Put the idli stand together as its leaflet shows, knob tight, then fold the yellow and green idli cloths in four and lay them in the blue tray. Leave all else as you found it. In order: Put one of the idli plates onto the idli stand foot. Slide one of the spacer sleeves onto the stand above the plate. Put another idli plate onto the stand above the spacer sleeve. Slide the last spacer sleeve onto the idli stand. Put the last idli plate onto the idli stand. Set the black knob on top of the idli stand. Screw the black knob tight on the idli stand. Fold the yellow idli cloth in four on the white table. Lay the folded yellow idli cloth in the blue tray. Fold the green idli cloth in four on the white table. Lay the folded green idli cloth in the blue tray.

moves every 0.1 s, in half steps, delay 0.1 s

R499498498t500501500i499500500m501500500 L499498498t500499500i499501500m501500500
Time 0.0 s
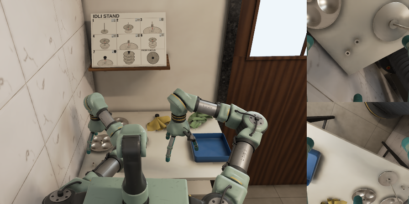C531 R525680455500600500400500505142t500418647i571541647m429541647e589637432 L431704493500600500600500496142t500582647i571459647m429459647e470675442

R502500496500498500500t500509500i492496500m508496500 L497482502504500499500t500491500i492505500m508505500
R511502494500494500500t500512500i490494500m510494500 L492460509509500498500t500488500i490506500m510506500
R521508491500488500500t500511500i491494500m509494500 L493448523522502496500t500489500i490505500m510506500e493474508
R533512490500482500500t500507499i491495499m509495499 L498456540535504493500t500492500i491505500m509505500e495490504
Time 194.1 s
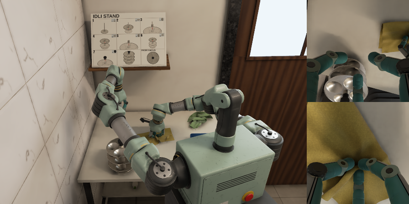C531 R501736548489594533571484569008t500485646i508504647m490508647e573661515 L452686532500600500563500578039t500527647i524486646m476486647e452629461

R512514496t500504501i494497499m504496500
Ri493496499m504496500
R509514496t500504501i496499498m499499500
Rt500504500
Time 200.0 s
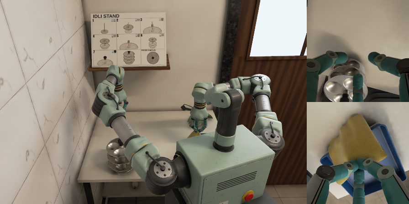C531 R561707521500600500586500551000t500493646i507501648m492507647e629639517 L453686532500600500563500578039t500527647i524486646m476486647e452629461

R593550497500500490500
R586556497499500488500
R578558496499500488500
R567562499500500490500
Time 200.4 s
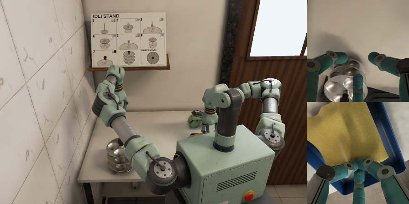C531 R576716521505600500586496551000t500493646i507501648m492507647e641643514 L453686532500600500563500578039t500527647i524486646m476486647e452629461

R556566497
R542564498
R528558497500500497500
R519552498
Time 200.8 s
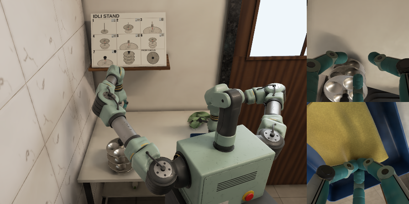C531 R586727521508600500586493551000t500493646i507501648m492507647e647648512 L453686532500600500563500578039t500527647i524486646m476486647e452629461

R513544497502500499500t500508496
R509530498t500504498i490497494m506494496
Rt500496499i500503497m499498498
Rt500490500i507507498m494501500
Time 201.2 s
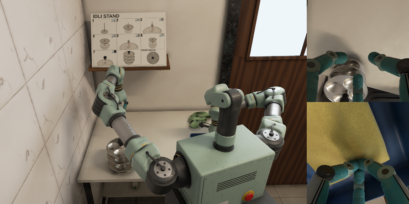C531 R588734521509600500586492551001t500493647i507501648m492507647e649653512 L453686532500600500563500578039t500527647i524486646m476486647e452629461

Rt500490500i508507499m493502500
Ri508506500
Rt500498500i504503500m497501500
Ri501501500m499500500
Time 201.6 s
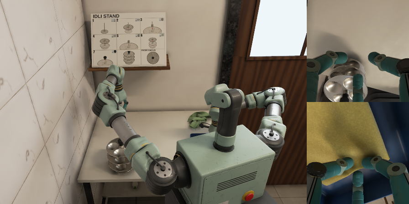C531 R588735521509600500586492551018t500483646i515508646m485508646e649653511 L453686532500600500563500578039t500527647i524486646m476486647e452629461

hold
Rm501500500
Rt500504499i496497498m505497498
Rt500507497i492495496m509495496
R499492498
R499474498t500496501i503502502m496503502
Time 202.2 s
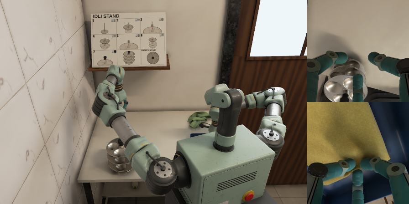C531 R588735521509600500586492551006t500488644i510506644m491505644e649653511 L453686532500600500563500578039t500527647i524486646m476486647e452629461

R496452498500500503500t500494503
R489434499499500506500
R480426497500500510500
R472430496500500513500
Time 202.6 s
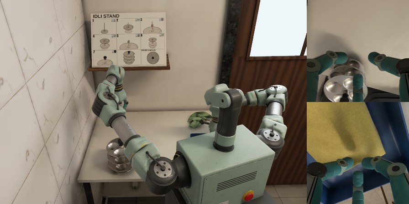C531 R586726521506600500586495551017t500483647i514508646m486509646e650649510 L453686532500600500563500578039t500527647i524486646m476486647e452629461

R469442496500500513500
R478462497500500510500
hold
R496492498
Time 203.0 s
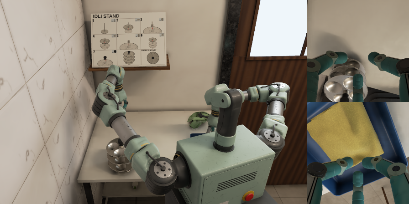C531 R582719521500600500586500551018t500483647i514508646m485509647e650646510 L453686532500600500563500578039t500527647i524486646m476486647e452629461

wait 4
R498498497
hold
hold
hold
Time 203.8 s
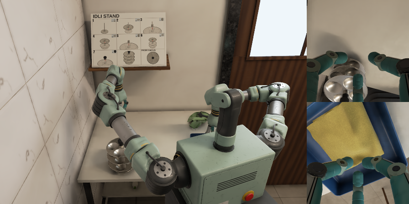C531 R582719521500600500586500551018t500483647i514508646m485509647e650646510 L453686532500600500563500578039t500527647i524486646m476486647e452629461

R504472502500502500500 L512494496501498492500
R509448506500506500500t500496500i504502501m496502500 L528490497501496484500
R519440511500518500500t500492500i507504501m493504500 L542486496502492476500
R527454512500532500500i507504500 L554484494500490470500
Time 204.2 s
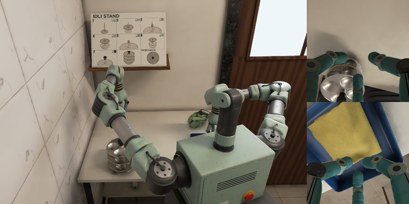C531 R583714522500600500587500549022t500481647i516509647m484510647e651645509 L455685532505600500562497579039t500527647i524486646m476486647e452629461

R535472516500542500500 L559484495502488466500
R538482516500546500500 L565484496499488463500
R536486518499548498500 L566484497501488462500
R535486516499548498500 L566482497501488462500
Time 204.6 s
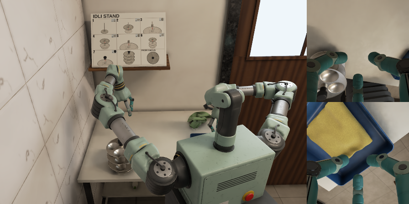C531 R588709525499600500596500528034t500475647i522512646m479513647e656643506 L465683532524597501555486583039t500527647i524486646m476486647e451631460

R535486516500548500500 L565482496501488462500
R537486515502546499500 L566482495501488462500
R538486516502546499500 L566482495501488462500
R538486516502546499500 L566482495501488462500
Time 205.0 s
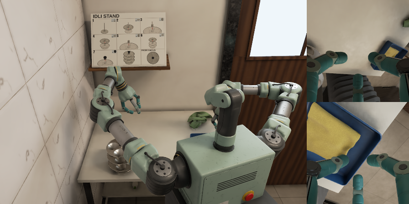C531 R594708528500600500600500501034t500475647i522513646m479513647e660643504 L477680532544590504544475586039t500527647i524486646m476486647e448634460

R535488516500548500500 L565484496501490462500
R535488516500548500500 L565484496501488462500
R535488516500546500500 L565484496501488462500
R535486516500546500500 L565484496501488462500
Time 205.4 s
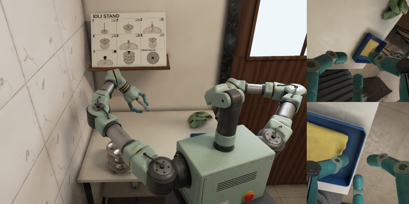C531 R600706531500600500597500474034t500475647i522513646m479513647e664644501 L489677532562578508532466588039t500527647i524486646m476486647e445640458

R535486516500546500500 L562484495502488463500
R534486514500546500500 L560484497502490466500
R530488513502538499500e507492492 L550486497500492470500
R523490510500530497500e505496496 L540488497501494474500
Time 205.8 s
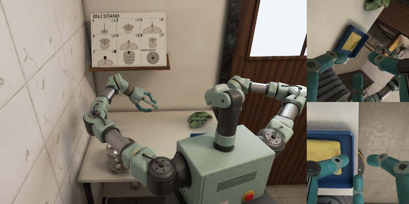C531 R607704534499600500585500447034t500475647i522513646m479513647e668645498 L501674532577563513518460590039t500527647i524486646m476486647e441649456

R514494505e502496499 L525492496
R506496501500508500500e497500502
L502496496500498497500
hold
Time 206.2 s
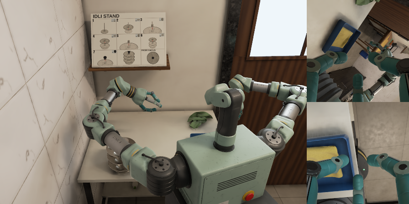C531 R609704535500600500581500441034t500475647i522513646m479513647e668644497 L504674533581558514513459590039t500527647i524486646m476486647e440651456

L499496496
hold
B500500504
B499499517
B499498535
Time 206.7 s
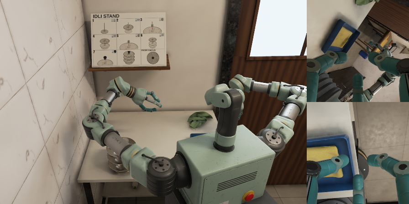C531 R608703535500600500581500441034t500475647i522513646m479513647e668644497 L503673532581557515513459590039t500527647i524486646m476486647e440652455

B498497552
B498497563
B497497568
B498497566
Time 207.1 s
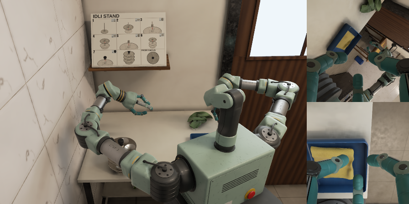C531 R592704540500600500588500452034t500475647i522513646m479513647e656644510 L488673524578557525501459591039t500527647i524486646m476486647e435652439

B498497557
B499498542
B499499524
hold
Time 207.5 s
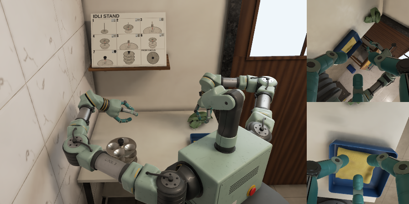C531 R569703543500600500595500468034t500475647i522513646m479513647e637644525 L470673509573557538485459590039t500527647i524486646m476486647e432652417

hold
hold
hold
hold
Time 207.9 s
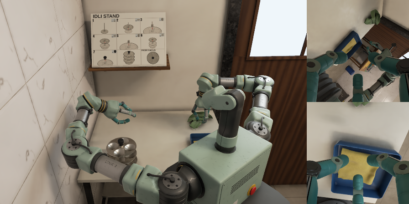C531 R569704543500600500595500468034t500475647i522513646m479513647e637644525 L469673509572557538485459590039t500527647i524486646m476486647e432652416

R499502511500510500500
R495508526500522500500
R491516547500534500500
R489522559500542500500
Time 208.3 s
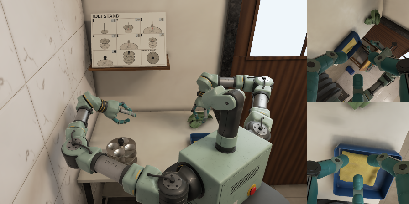C531 R568705547500600500591500459034t500475647i522513646m479513647e636645526 L469673509572557538485459590039t500527647i524486646m476486647e432652416

R487524565502548499500
R488524567502550499500
R488524567502550499500
R488524567503550500500
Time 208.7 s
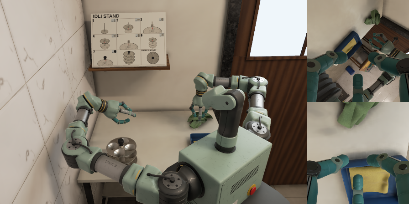C531 R566709557500600499579499439034t500475647i522513646m479513647e631646528 L469673509572557538485459590039t500527647i524486646m476486647e432652416

R488524567503550500500
R487524568503550500500
R488524567500550500500
R488524567500548500500
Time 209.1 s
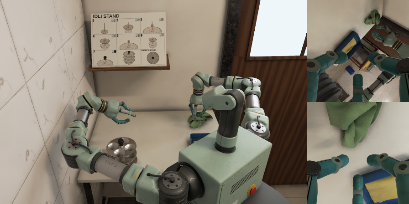C531 R564713569500600500558500419034t500475647i522513646m479513647e625649530 L469673509572557538485459590039t500527647i524486646m476486647e432652416

R488524567503548500500
R488524567503550500500
R488524567503550500500
R489522564502548499500
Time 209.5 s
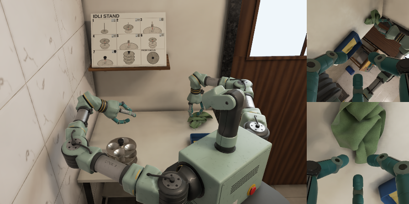C531 R562718580500600500533500406034t500475647i522513646m479513647e616652532 L469673509572557538485459590039t500527647i524486646m476486647e432652416

R489518554502540499500
R492514542502532499500
R495508524503520500500
hold
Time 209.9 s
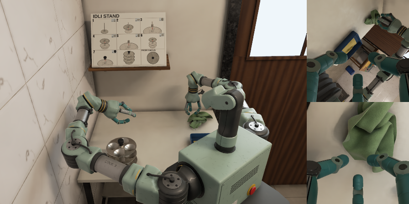C531 R560722590500600499511499401034t500475647i522513646m479513647e604655534 L469673509572557538485459590039t500527647i524486646m476486647e432652416

hold
hold
R500496497500500500500
hold
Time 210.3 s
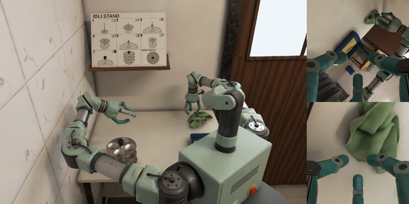C531 R560722591500600500508500400034t500475647i522513646m479513647e603656534 L469673509572557538485459590039t500527647i524486646m476486647e432652416

hold
hold
R501516494500502500500t500501500i499500500
R501534494500504500500
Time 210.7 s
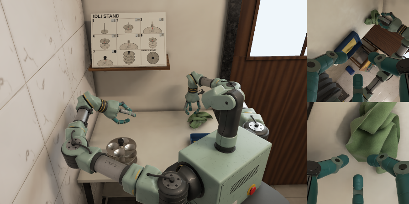C531 R560722591500600500508500400034t500475647i522513646m479513647e602656534 L469673509572557538485459590039t500527647i524486646m476486647e432652416

R501554494
R501558494500506500500
R501556494
R499548496500504500500
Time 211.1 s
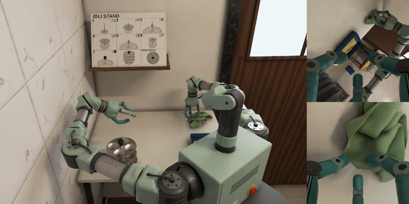C531 R560731591500600500505500400033t500476647i521512646m479513647e602660534 L469673509572557538485459590039t500527647i524486646m476486647e432652416

R499532496
hold
R501502494
hold
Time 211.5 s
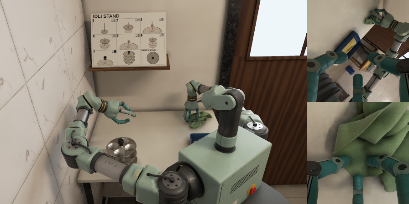C531 R560737591500600499504499400033t500476647i521512646m479513647e600664534 L469673509572557538485459590039t500527647i524486646m476486647e432652416

hold
hold
hold
hold
R499496496
Ri501500500
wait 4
R501498494501502502500
R501500494
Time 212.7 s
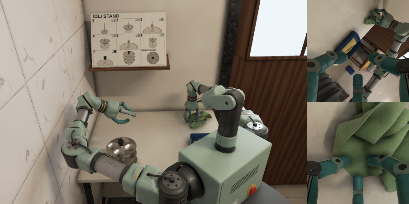C531 R560737590500600500504500400033t500476647i521512646m479513647e601664534 L469673509572557538485459590039t500527647i524486646m476486647e432652416

R502502496
hold
Rt500505500i497498501m503498500
Ri496498500m504497500
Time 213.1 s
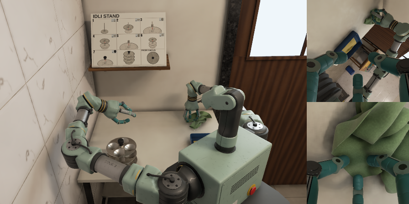C531 R560737590499600500503500400033t500476647i521512646m479513647e601664534 L469673509572557538485459590039t500527647i524486646m476486647e432652416

Rt500505500i496498500m504497500
Rt500505500i496498500m504497500
Rt500505500i496498500m504498500
R501502494t500505500i496498500m504498500
